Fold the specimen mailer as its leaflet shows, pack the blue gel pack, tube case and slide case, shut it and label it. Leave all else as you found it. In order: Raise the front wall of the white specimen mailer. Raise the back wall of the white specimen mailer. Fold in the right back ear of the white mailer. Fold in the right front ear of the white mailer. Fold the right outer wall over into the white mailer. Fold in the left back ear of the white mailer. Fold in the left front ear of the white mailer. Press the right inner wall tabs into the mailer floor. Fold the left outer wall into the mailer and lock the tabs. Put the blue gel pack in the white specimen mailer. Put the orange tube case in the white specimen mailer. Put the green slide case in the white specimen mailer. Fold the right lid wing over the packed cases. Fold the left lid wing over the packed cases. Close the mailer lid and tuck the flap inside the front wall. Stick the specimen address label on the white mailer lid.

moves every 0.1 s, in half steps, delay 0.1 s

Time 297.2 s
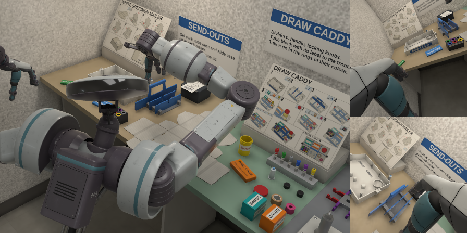C535 R493726654501600500540500592119t521486652i530630654m506630655e576697568 L354734628500600500460500408119t521514652i530370654m506370654e290755537

hold
R500496500e499504502 L500496500
R500486500e496518507 L500488500e504500509
R498476499e491522511 L500476500e506494513
R498466499e489512510 L500466500e506484513
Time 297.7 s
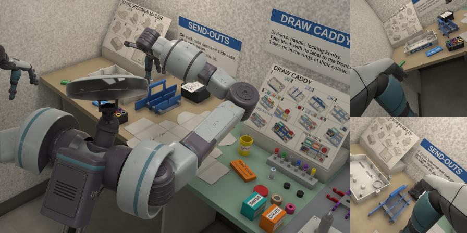C535 R494723654501600500540500592119t521486652i530630654m506630655e576699568 L354732628500600500460500408119t521514652i530370654m506370654e291755538

R501458498e489500507 L501458498500500500500e505474512
R501448498e487492506 L501448498e504466516
R500440500e484486507 L500440500e502460520
R500448500501500498500e485482505 L499448502500500500500e503462515
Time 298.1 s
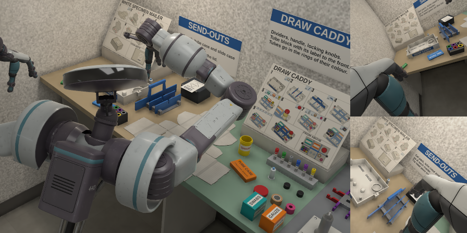C535 R493713654500600500540500592119t521486652i530630654m506630655e573699570 L354722627501600500460500408119t521514652i530370654m506370654e292750541

R499456502e489480503 L499456502e502464508
R500460500e490478501 L500458500e501466505
R500456500e490474501 L501456498e502464508
R500456500e490474501 L501456498e502464508
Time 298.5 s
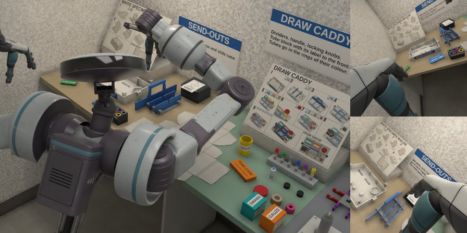C535 R493703654501600500540499592119t521486652i530630654m506630655e571695571 L354712627501600500460501408119t521514652i530370654m506370654e293741544

R500456500e490476501 L502456501e502464508
R500454500e488474500 L502456501e503464506
R500456500e489472498 L500456500e502462504
R500454500e489470498 L498456499e502462504
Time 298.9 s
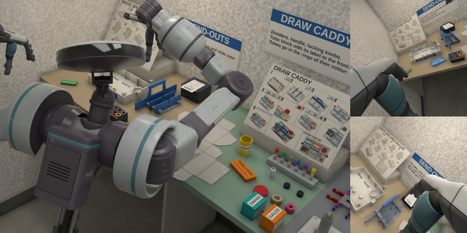C535 R493693654501600500540499592119t521486652i530630654m506630655e568689571 L354702627501600500460501408119t521514652i530370654m506370654e293733546

R500454500e489472498 L500454500e503462506
R500456500e488472497 L500456500e503462506
R500458500e489474496 L500456500e502464504
R500460500e486476496 L500458500e503464502
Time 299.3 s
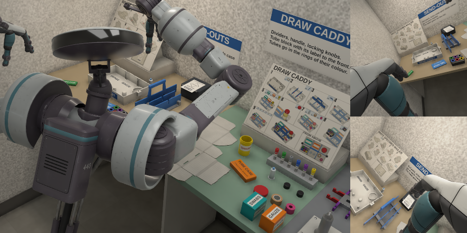C535 R493683654501600501540499592119t521486652i530630654m506630655e566683571 L354693627501600500460500408119t521514652i530370654m506370654e294725547

R500464500e485480494 L502462501e505466503
R500474500e484486491 L502470501e505472499
R502486501e485500494 L501482503e505482499
R501500503499500502500e484516500 Le506494501
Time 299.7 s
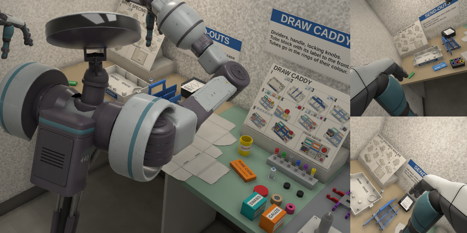C535 R493676654501600501540499592119t521486652i530630654m506630655e562678569 L354685627501600500460501408119t521514652i530370654m506370654e295717548

R501508503e488520505 L499502502
L500500500500500500500
L500498500
hold
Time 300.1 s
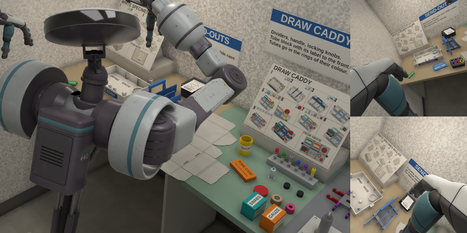C535 R494677655500600500540500592119t521486652i530630654m506630655e560682569 L354685628500600500460500408119t521514652i530370654m506370654e296717548

hold
B496500497
B486502490
B474504481
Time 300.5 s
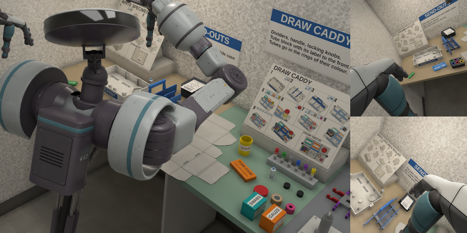C535 R494677654500600500541500591119t521486652i530630654m506630655e561681568 L355685628500600500460500409119t521514652i530370654m506370654e296717548

B462505472
R494490487501500498500 B451507465
B443508459
B439509455
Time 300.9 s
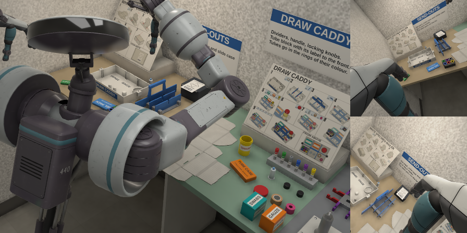C535 R500677633501600499549500587119t521486652i530630654m506630655e559681547 L359685620500600500452500413119t521514652i530370654m506370654e293717546

B436510452
B436510452
B439510454
B444509458
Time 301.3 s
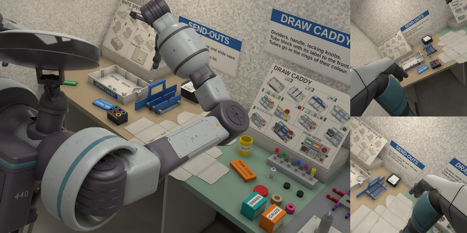C535 R506677600501600500560500580119t521486652i530630654m506630655e552681507 L364685607500600500440500420119t521514652i530370654m506370654e289717543

B450508464
R501502505 B460506471
B471504478
B484502487
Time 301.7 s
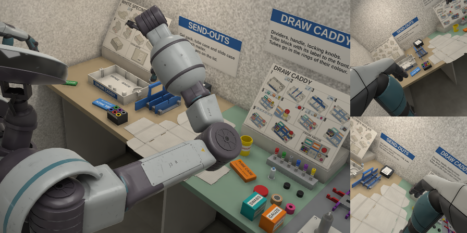C535 R506676576501600500568499573119t521486652i530630654m506630655e543681476 L366685597501600500432500427119t521514652i530370654m506370654e285717542

hold
hold
hold
hold
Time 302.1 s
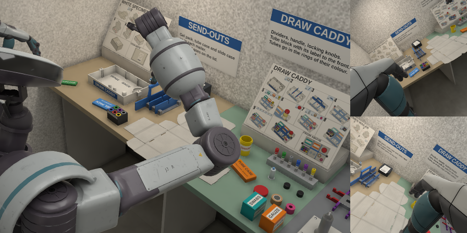C535 R508677573501600500569500572119t521486652i530630654m506630655e541681470 L367685597500600500431500428119t521514652i530370654m506370654e285717542

hold
hold
hold
hold
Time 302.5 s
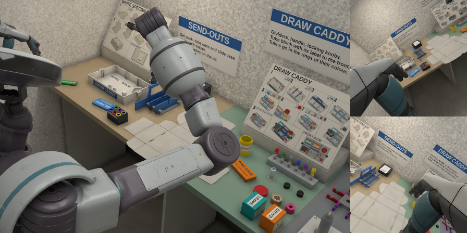C535 R507676573501600500569500572119t521486652i530630654m506630655e541681471 L367685596501600500431500428119t521514652i530370654m506370654e285717542

hold
hold
Lt500501500i500499500
Lt500507497i500492496m500496498
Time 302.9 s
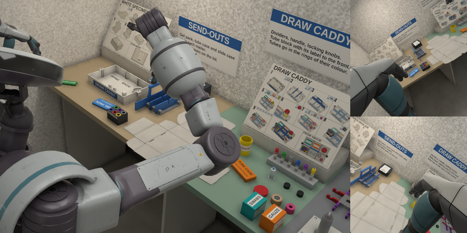C535 R507677573501600499569500572119t521486652i530630654m506630655e541681470 L367685597500600500431500428119t521514652i530370654m506370654e285717542

Lt499516492i500483491m500486492
Lt501525485i500473481m500481487
Lt501524483i500474479m500475480
Lt500516486
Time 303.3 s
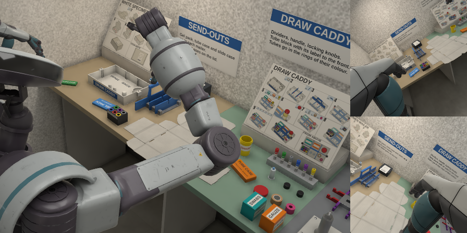C535 R507676573501600499569500572119t521486652i530630654m506630655e541681470 L367685597500600500431500428119t522533642i530351644m506355645e285717542

Lt499506492i500493491m500489490
Lt499502496
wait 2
Rt500499500i500502499
Rt500491496i500511495m500506497
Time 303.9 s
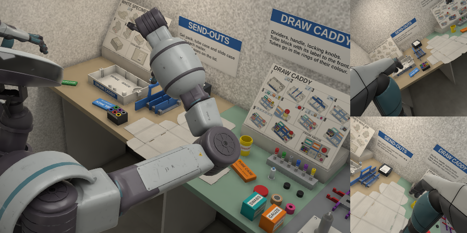C535 R507676573501600499569500572119t521486652i530630654m506630655e541681470 L367685596500600500431500428119t521544630i530341631m506340632e285717542

Rt498482490i500521487m500516490
Rt500475484i500526481m500520486
Rt501477482i500518485m500520484
Rt499487488i500512488m500512489
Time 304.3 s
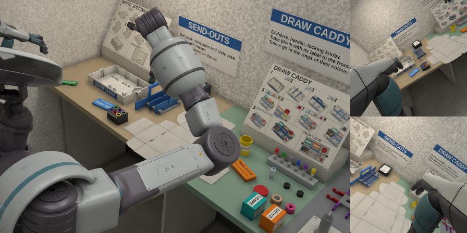C535 R507676573501600499569500572119t520470644i530648643m506644646e541681470 L367685596500600500431500428119t521544630i530341631m506340632e285717542

Rt500495494m500510490
Rt500498497
hold
Rm500502499
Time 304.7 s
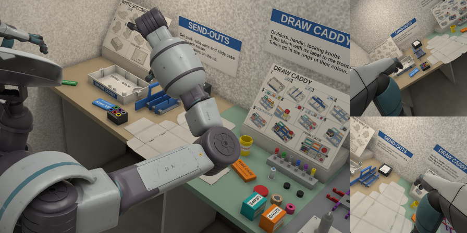C535 R507676573501600499569500572119t521456631i530660631m506659632e541681470 L367685596500600500431500428119t521544630i530341631m506340632e285717542

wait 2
L502504504
L505508507498498499500
L506512513497498498500e509510505
L510516518496498495500e517518507
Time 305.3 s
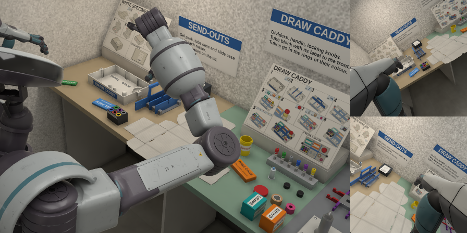C535 R507676573501600499569500572119t521455630i530660631m506661631e541681470 L368686597501600499431500427119t521544630i530341631m506340632e285717542

L515522522496496495500e518522506
L517526526496496495500e519522507
L521530528494496494500e523524509
L526536531494494494500e526526511
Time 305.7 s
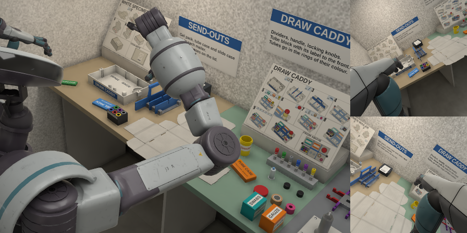C535 R507676573501600500569500572119t521455630i530660631m506661631e541681470 L371690602504600496433499426119t521544630i530341631m506340632e288721543

L533540535494494494500e532530512
L539544537491496495500e537528517
L545546538491496495500e541530517
L551550539493496496500e544532519
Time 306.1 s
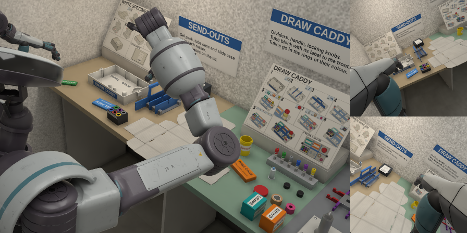C535 R507676573501600500569500572119t521455630i530660631m506661631e541681470 L377698609508599490436497424119t521544630i530341631m506340632e295726546

L558552539494496494500e549532519
L567554537493496496500e552532521
L574554536493496496500e559530523
L582554534495498497500e562528525
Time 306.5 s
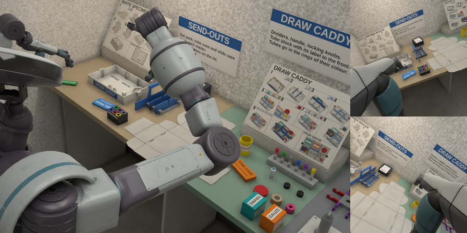C535 R507676573501600499569500572119t521455630i530660631m506661631e541681471 L390710617511598484438494422119t521544630i530341631m506340632e305733551

L590552532496498500500e564524526
L595552528496500500500e567520528
L599548525497500501500e570518527
L602546520499500502500e570516527
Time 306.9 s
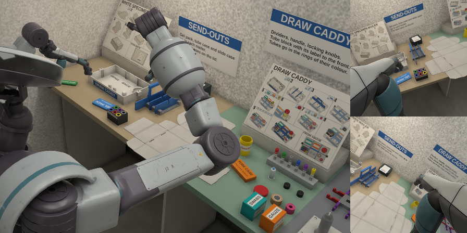C535 R507676573501600499569500572119t521455630i530660631m506661631e541681470 L408721623512597478439490422119t521544630i530341630m506340632e319737557

L606540518501502503500
L607538511501504503500
L606532509502502504500
L605528506504502505500e568498523
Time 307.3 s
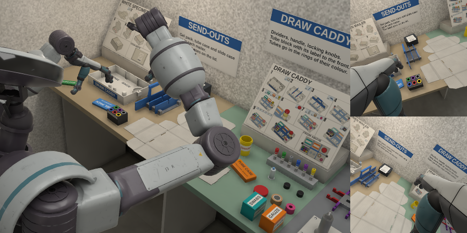C535 R507676573501600499569500572119t521455630i530660631m506661631e541681471 L430730627509597477438487423119t521544630i530341630m506340632e335739563

L602524504506504506500e563492523
L595520500509504505500e561490522
L592518498509504505500e558490520
L584514498509504505500e555486521
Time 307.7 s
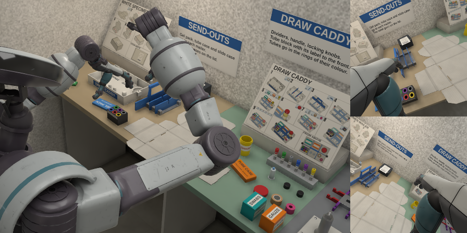C535 R507676573501600499569500572119t521455630i530660631m506661631e541681470 L452736628503598479437486424119t521544630i530341630m506340632e350737569

L578508497509504505500e552484519
L569506496509504505500e546484516
L562504497509502505500e541484513
L553504496507502504500e536484510
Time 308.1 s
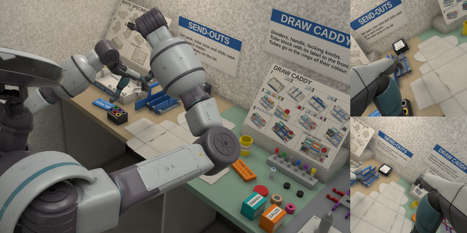C535 R507676573501600499569500572119t521455630i530660631m506661631e541681471 L469738628498599485435487425119t521544630i530341630m506340632e361733573

L546502497507502504500e532486509
L539500497508502502500e525488508
L532502498506502501500e519492507
L522498499504502500500e513492505
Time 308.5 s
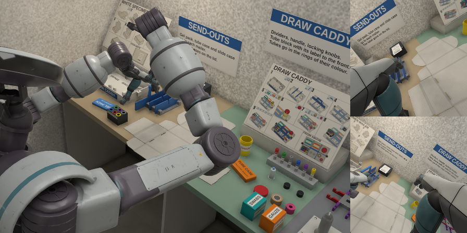C535 R507677573501600499569500572119t521455630i530660631m506661631e541681470 L479739628494599490435488425119t521544630i530341630m506340632e369730575

L513500498
L504500500502500501500
L502500501
L500500500
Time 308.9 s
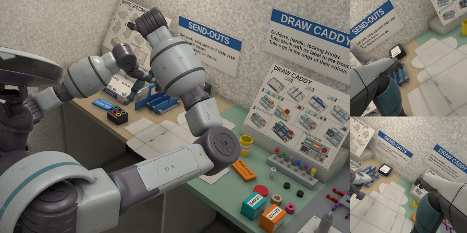C535 R507676573501600499569500572119t521455630i530660631m506661631e541681470 L482739627493599492434489426119t521544630i530341630m506340632e371729576

hold
hold
R526540499t500504503i500496504m500496504e529484462 L502510504t500496503i500503504m500504504
R553582496499498502500t500507506i500492507m500493507e548486433 L504522505t500493507i500507507m500507507
